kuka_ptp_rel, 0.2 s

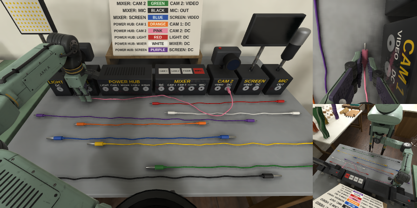R joints -74 100 88 85 -96 -89 -102, 735 309 856, 8 5 -100, 100 2 8, 10. Torso joints 591. Base. Head 0 46. Camera 237 0 1322, 70 0 -72, 0 -100 0

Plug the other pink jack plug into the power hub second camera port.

PTP_REL {A1 -1.30, A2 1.71, A3 -2.69, A4 1.89, A5 -1.96, A6 -2.36, A7 3.42}
GRIP(0.3)
